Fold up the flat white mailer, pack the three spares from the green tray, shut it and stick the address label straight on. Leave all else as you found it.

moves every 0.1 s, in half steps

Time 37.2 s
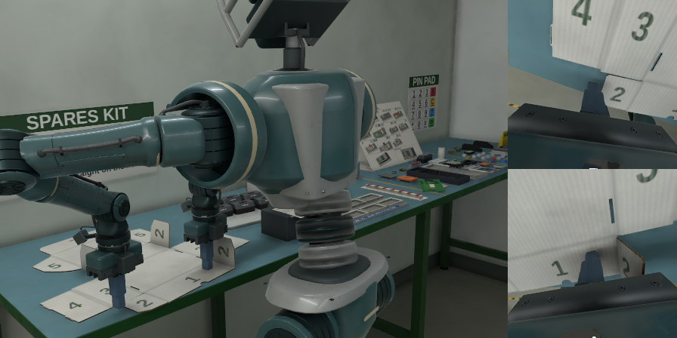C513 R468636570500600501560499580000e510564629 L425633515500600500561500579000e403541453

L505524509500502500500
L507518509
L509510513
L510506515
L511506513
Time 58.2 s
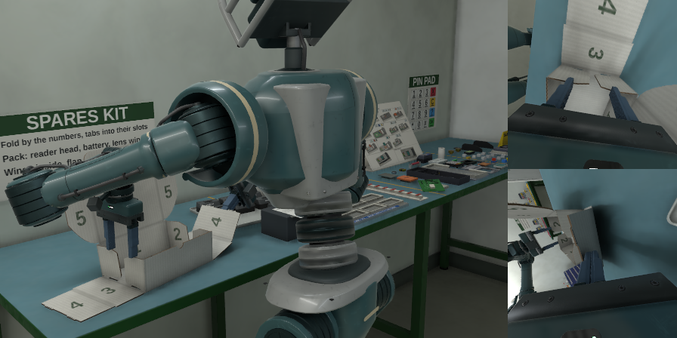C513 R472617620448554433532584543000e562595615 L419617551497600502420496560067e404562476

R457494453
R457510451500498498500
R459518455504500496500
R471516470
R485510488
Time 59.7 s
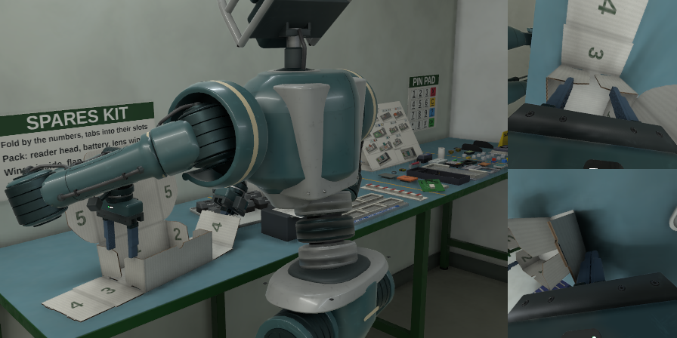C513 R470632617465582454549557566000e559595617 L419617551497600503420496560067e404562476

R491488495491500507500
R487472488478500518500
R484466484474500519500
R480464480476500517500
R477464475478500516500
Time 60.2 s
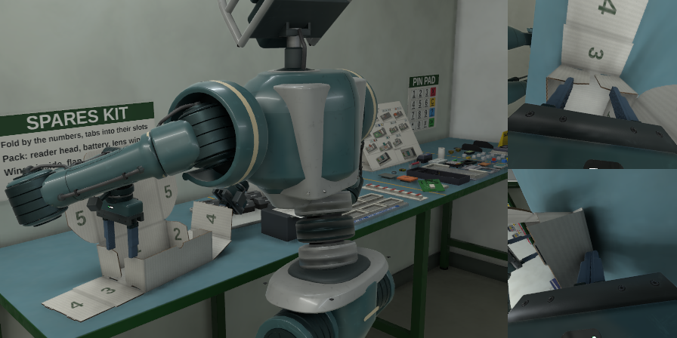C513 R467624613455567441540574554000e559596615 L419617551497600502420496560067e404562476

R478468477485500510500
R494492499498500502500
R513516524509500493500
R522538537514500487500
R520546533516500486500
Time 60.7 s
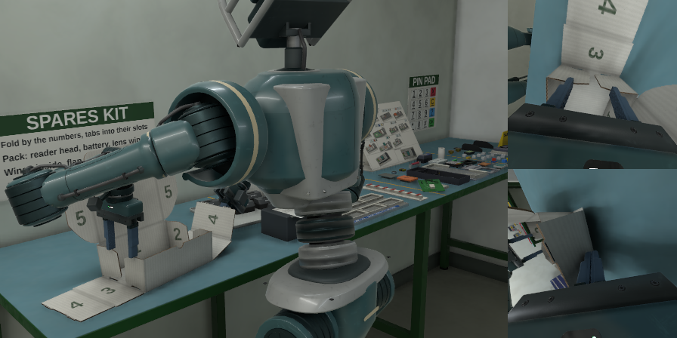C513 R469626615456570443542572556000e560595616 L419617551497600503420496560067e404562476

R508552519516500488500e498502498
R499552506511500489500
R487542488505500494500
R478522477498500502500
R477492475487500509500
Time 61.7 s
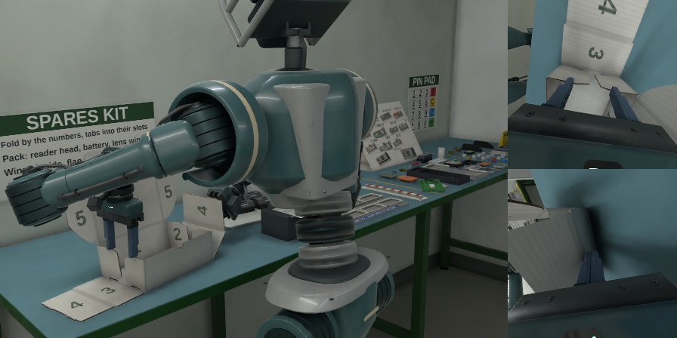C513 R462623606450558435535582546000e557599611 L420617551497600502420496560068e404562476

R478482477
R489494493
hold
hold
R491498495498500500540
R487492490498500500540e491506493
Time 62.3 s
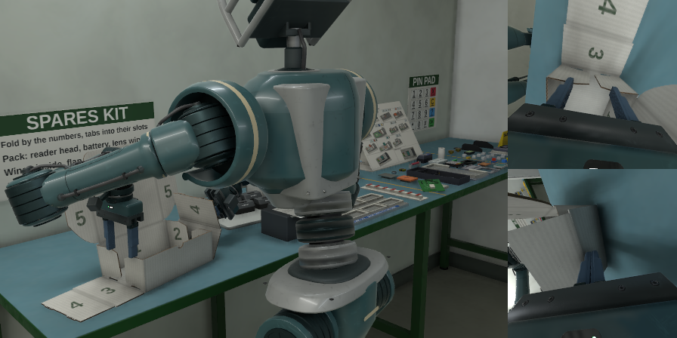C513 R460621603449555434533584544000e556600610 L419617551497600502420496560068e404562476

R483488486500500500540
R483488488500500500540
R483488486500500500540
R485488488500500500540
R485490486500500500540
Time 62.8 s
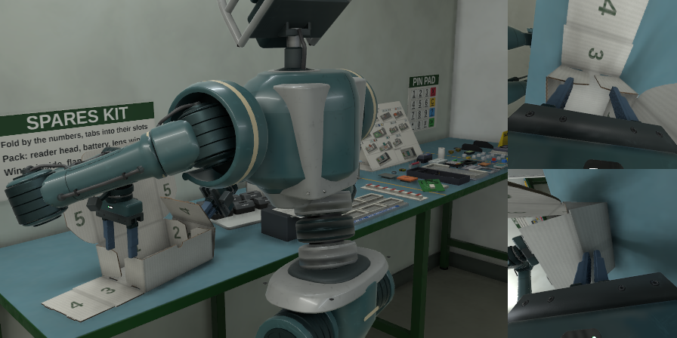C513 R457617599449555434533584544012e553601610 L419617551497600502420496560067e404561476

R483492486500500498540
R480496482503500494534
R478498479509500491500
R482504484518500484500
R487508492527500479500
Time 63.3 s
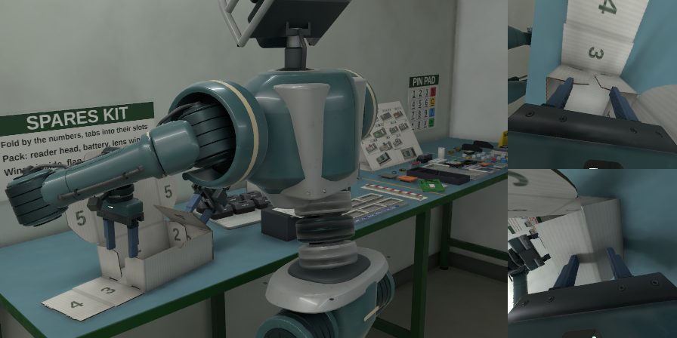C513 R453615594453562438537578550055e549600611 L420617551497600503420496560067e404562476

R490510497531500475500
R492510497531500475500e464488516
R492510497531500475500e458490511
R492512497531500475500
R492514497531502477500
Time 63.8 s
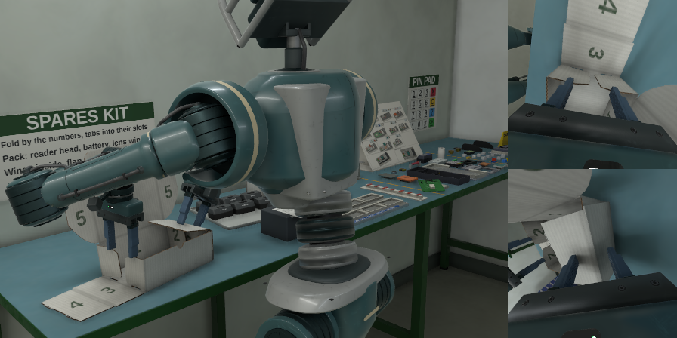C513 R452617593468586459551552569055e540596615 L420617551498600503420497560067e404562476

R492514497532502482500
R492516497536502484500
R492518497538504486500
R492522497538504488500e469486506
R494522497537504490500e468474516
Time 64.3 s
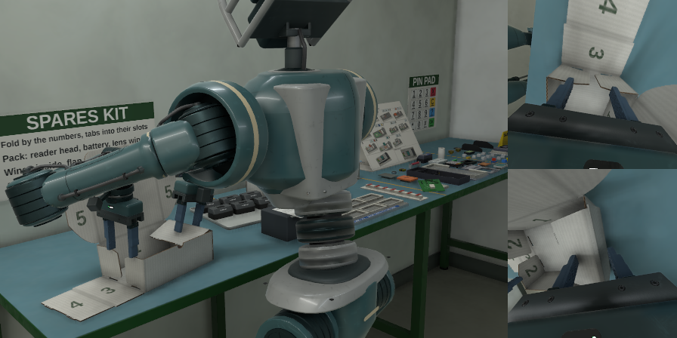C513 R451620592479597490558521579055e530593617 L420617551498600502420497560067e404562476

R494524499537504490500e465470520
R496526502535504494500e470472517
R497540506532502506500e496478520
R501552512526500519500e524484523
R510554519514500516500e538492520
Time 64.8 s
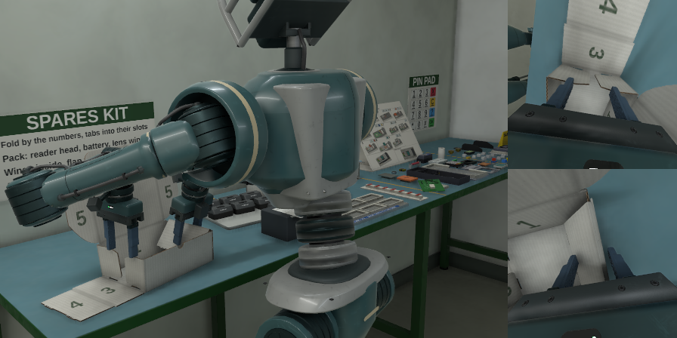C513 R451627592475595519560500580056e527586622 L420617551498600503420497560067e404562476

R517548526506500505500
R515540524502500496500
R512534518
hold
R509526513
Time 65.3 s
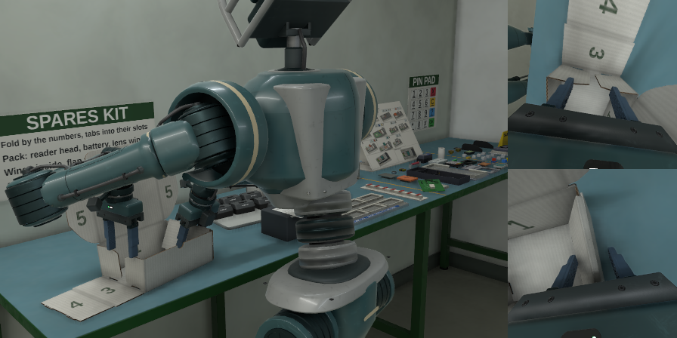C513 R452630594469593519560503580057e532586624 L420617551498600502420497560067e404562476

hold
R510522515503502492460
R514520520503502492460
R515518524505502491460 L494532497
R517512524507500489462 L494524497
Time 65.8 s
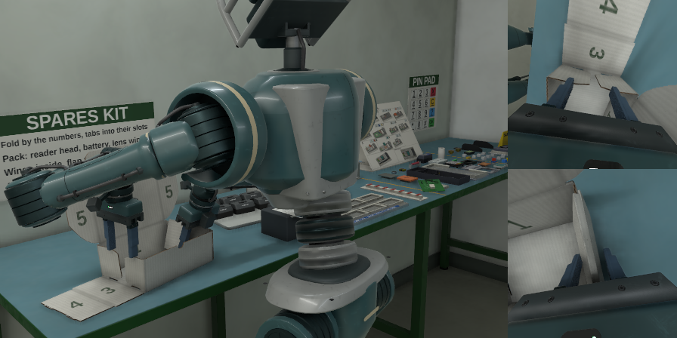C513 R453631594469593519560504580036e532586625 L420617551499600502420498560067e404562476

R515508524507502489500 L494516497
R511506513507500491500 L498512496
R505504509507500491500 L498508496
hold
L500508500
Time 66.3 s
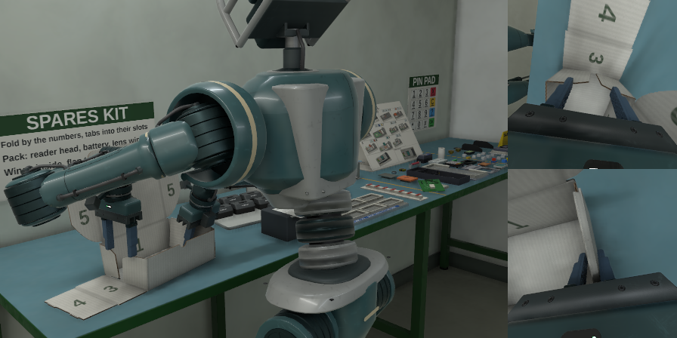C513 R454631596472594522560499580020e532585625 L419616550499600501420499560069e404561476

R505508507 L500508500
hold
hold
hold
hold
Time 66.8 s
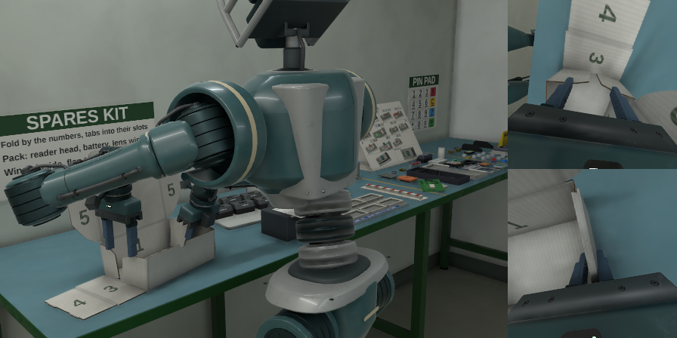C513 R454631597472594522560499580016e532585625 L419616550499600500420499560069e404561476

hold
hold
R502508502503502494523
R500508500
R500506500
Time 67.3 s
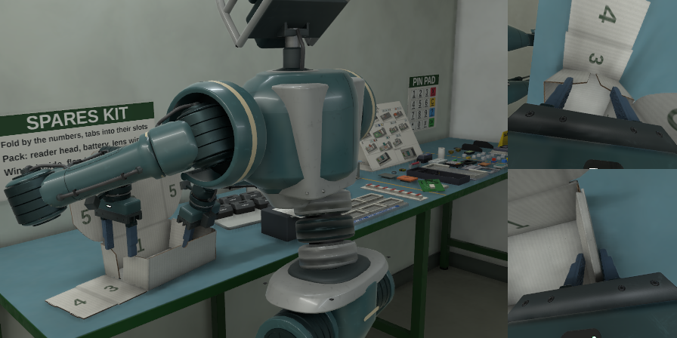C513 R454632596473594522560498580033e531585625 L419616550500600500420500560070e404561477

R500504500
R498504500502500498500
hold
hold
hold
R504504504496500502469
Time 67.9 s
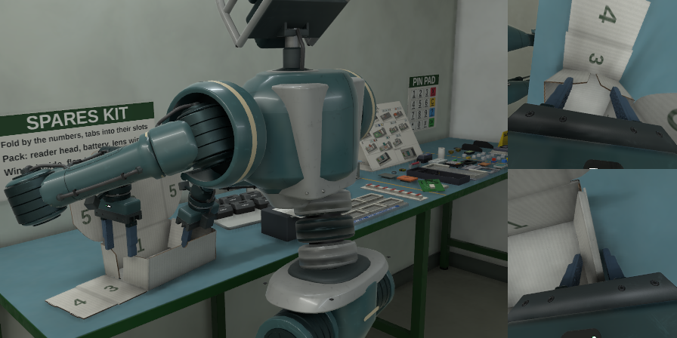C513 R454632596475594524560496580038e530585624 L419616550500600500420500560069e404561477

R505506509496500504500
R505504509
R503500506
R502498502502500496500
R498500498504500496500
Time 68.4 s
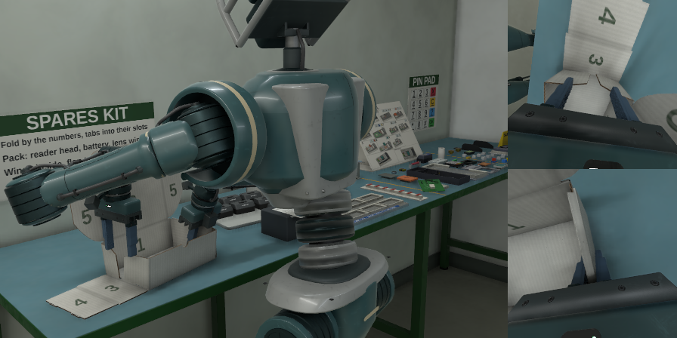C513 R455632598473594522561499580011e533585625 L419616551500600500420500560069e404561477

R495500493504500496500
R495502493
R495504493502500498496
R495504493502500498504
hold
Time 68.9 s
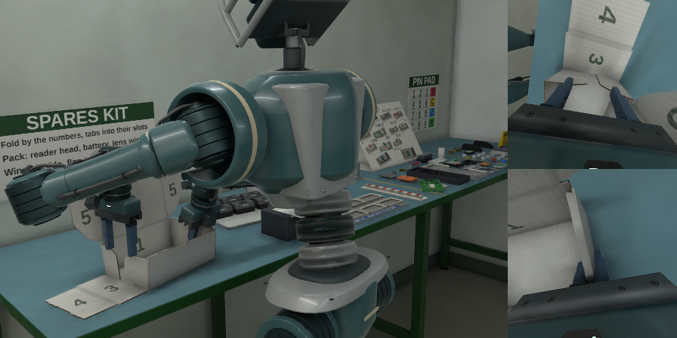C513 R455632598474594523560498580009e532585625 L419616551500600500420500560069e404561477

R496502496502500498504 L500508498
hold
hold
R495514493
R495526493
R495532493
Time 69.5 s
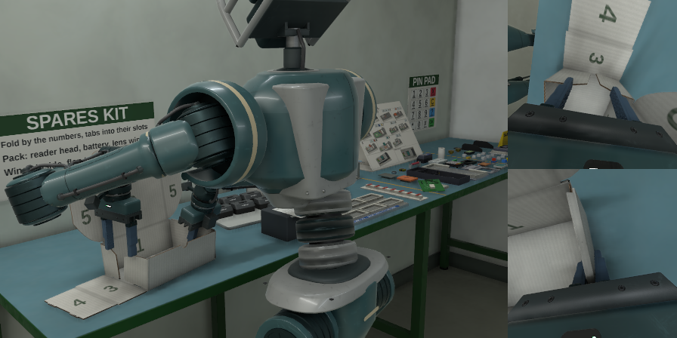C513 R455633598472594522560499580010e533585625 L419616551500600500420500560069e404561477

R497538494
R497538494
hold
hold
hold
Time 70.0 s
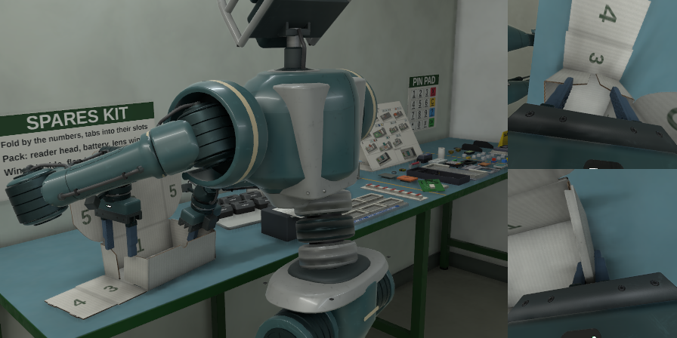C513 R455634598473594521560499580009e533585625 L419616550500600500420500560069e404561477

R496534496505500494510
R498536496504500496504
R498534498
R498532500
hold
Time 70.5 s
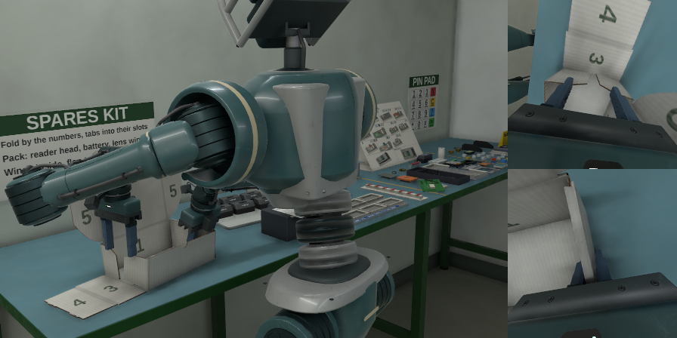C513 R455634597474594520559499581013e533585625 L419616550500600500420500560069e404561477

R498532500
hold
hold
R496532500508504499487
R496534498
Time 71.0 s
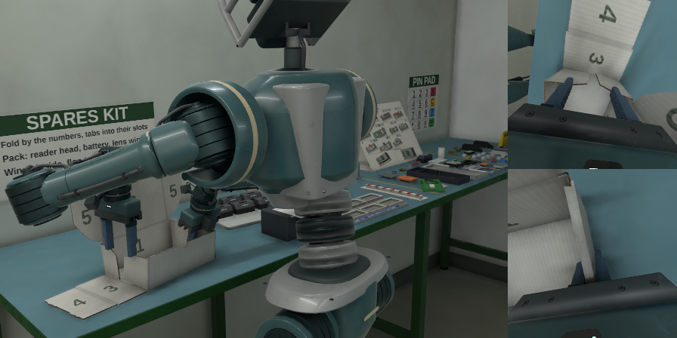C513 R455635597475595521560498580011e532585625 L419616550500600500420500560069e404561477

R494534495
R493536493
R493536493508500501500
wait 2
R494526495508500501510
R498516498508502501504
R500506500
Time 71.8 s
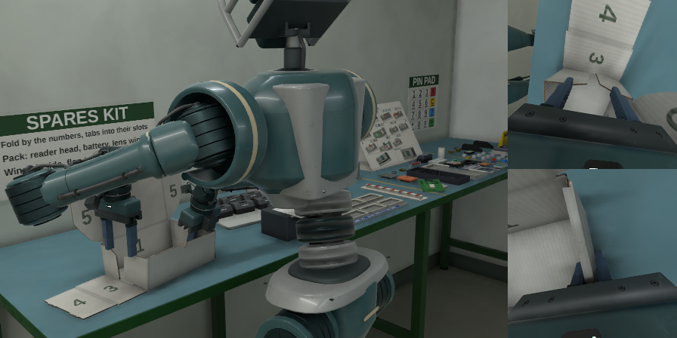C513 R455634597475595521560499580018e532585625 L419616550500600500420500560069e404561477

R502500502
R500506502506502501500
R500514502
R500522502e505512491
R502526502 Le498494498
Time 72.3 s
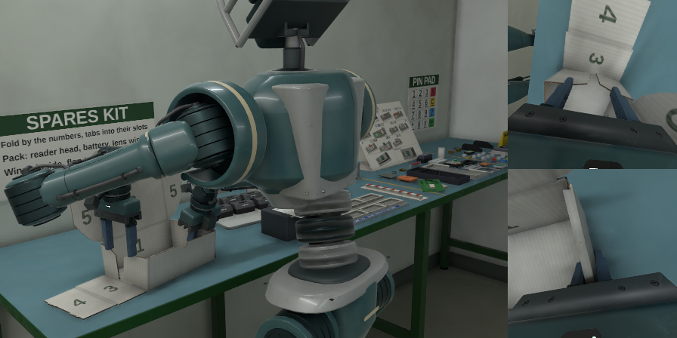C513 R455634598475594522561497579013e532585625 L419616550500600500420500560069e404561477

R502530502
R502534502
R502538502
R502540502
hold
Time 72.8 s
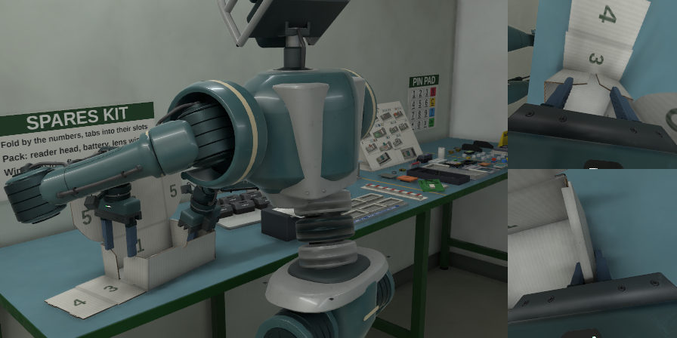C513 R455635597475594521561498579013e533586624 L419616550500600500420500560069e403560477

hold
R502538504
hold
hold
R502524504 L500512500
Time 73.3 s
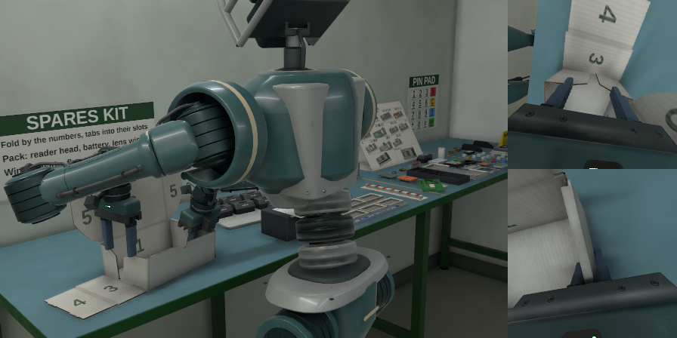C513 R455635597476595521561498579013e532586624 L419616550500600500420500560069e403560477

R500512504 L500516500
R500498502 L500516500
R498488500
R498490500
hold
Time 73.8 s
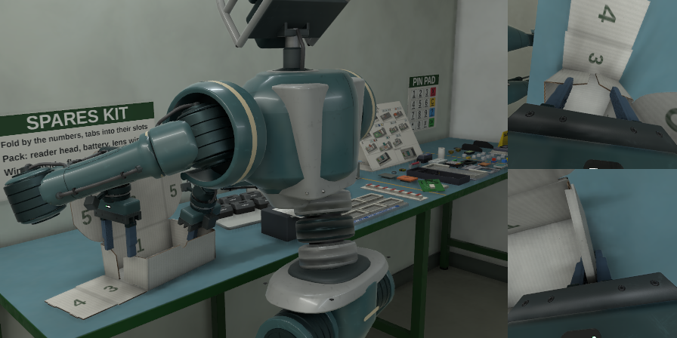C513 R455633597475594523561497579013e532585625 L419616551500600500420500560069e403561477

hold
hold
L500518498500500500487
hold
L502518498
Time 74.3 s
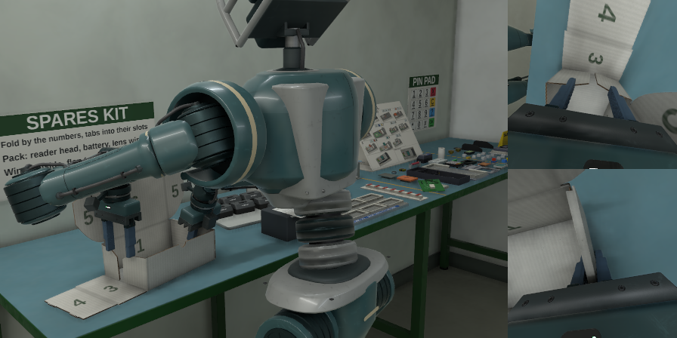C513 R455633597475594524561497579013e532585625 L419617551500600501420499560057e404561476

L502516498
hold
hold
R500502502500500500494
R500504504
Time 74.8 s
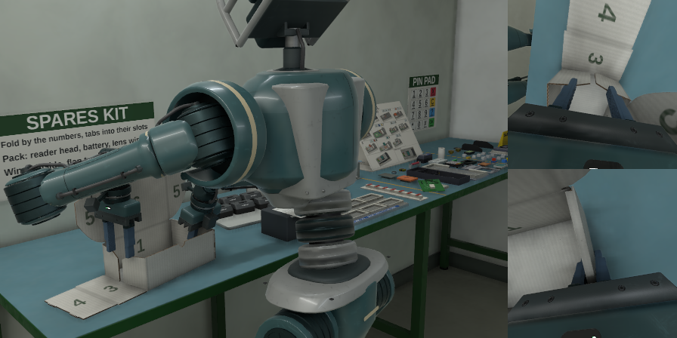C513 R455633597474594523561497579010e532585625 L419617551500600501420499560055e404561476

R500510504 L500514498498500498500
R502518504
R502524504
R502532504
R504536504
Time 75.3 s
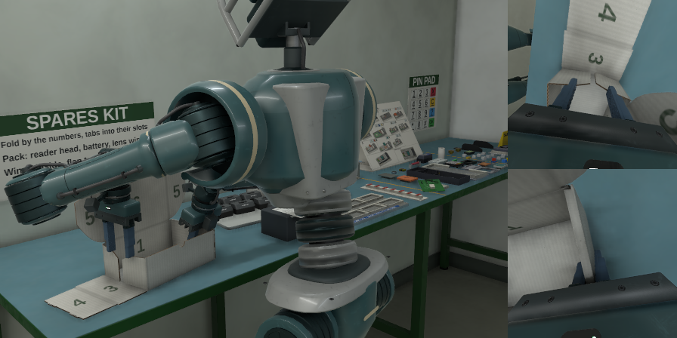C513 R455634597472594522560499580010e533585625 L419617551500600501420499560055e404561476

R504540504
R504538504
hold
hold
hold
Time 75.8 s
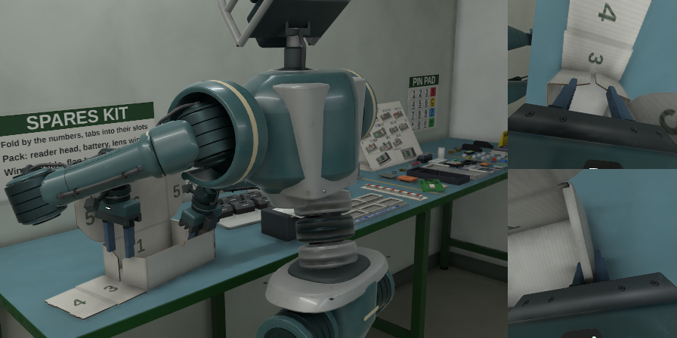C513 R455634597473594521560499580009e533585625 L419617551500600501420499560055e404561476

hold
hold
R504528504 L500488496498500500460
R504524504 L501466494498502500460
R501522506 L495462487498512500460
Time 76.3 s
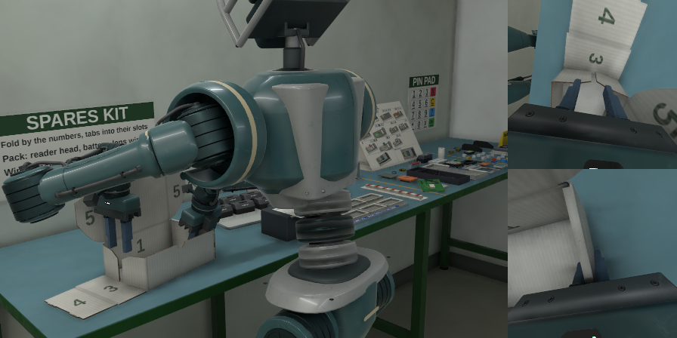C513 R455634597473594521560499580009e533585625 L419613550500600501421500561038e403560476

L491476477498524500460
L486494468500534500467
L482504464500538500500
L482508462500540498500
L482508464500540498500
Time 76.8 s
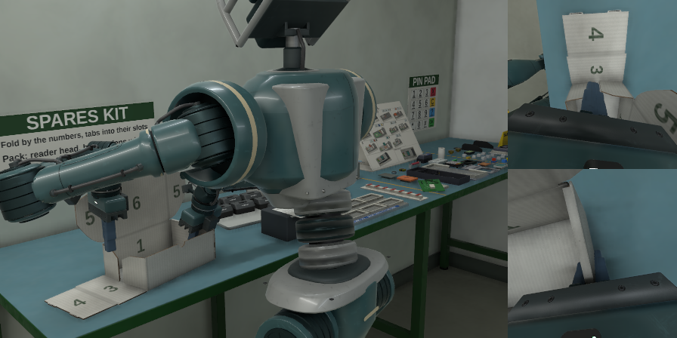C513 R455634597473594521560499580009e533585625 L415612540500600501444500583000e403557467

L480510465498540500500
L478512467498540500500
L475514469500540500500
L473514469500538500500e504486466
L473516473500538500500
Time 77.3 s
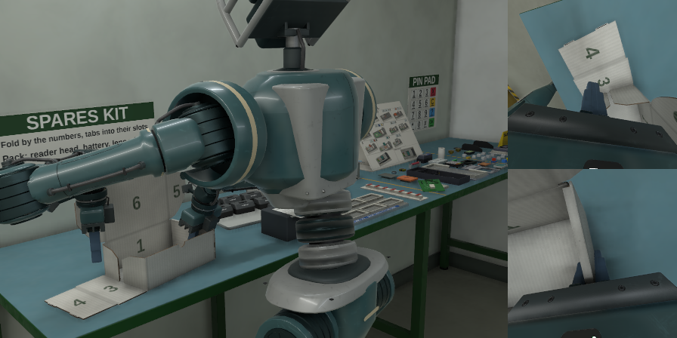C513 R455634597473594521560499580009e533585625 L409615532500600500476500597000e404554458

L469516474500540500500
L469518474500540500500
L469516474500540502500
L469516476498540502500
L469518476498540500500
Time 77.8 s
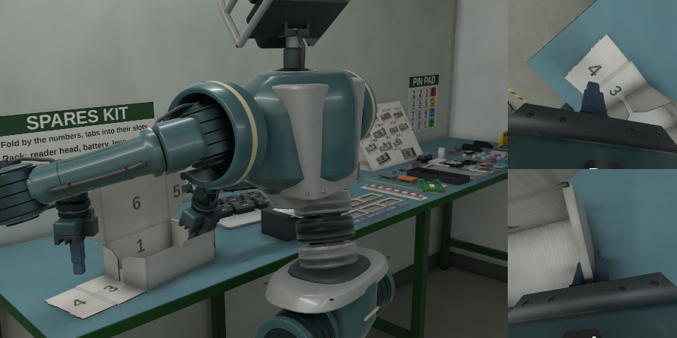C513 R455634597473594521560499580009e533585625 L402618525500600500512500599000e406553451

L469518474500540500500
L471518474500540500500
L471518474500540500500
L471520476500538500500
L474524479500536500500
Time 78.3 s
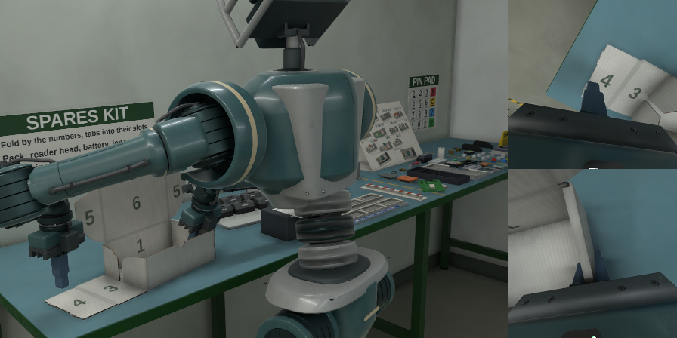C513 R455634597473594521560499580009e533585625 L394623518500600500546499589000e407552446

L478532483500534500500
L485550490498526500500
L493562495498518500500e499514512
L498556502500510500500
L498540502
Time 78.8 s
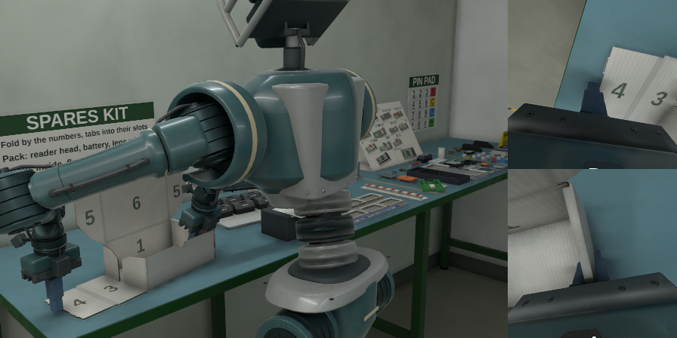C513 R455634597473594521560499580009e533585625 L392635516501600500561500579000e408555447

L498522502
hold
hold
L503504508
L509504513
L508504515
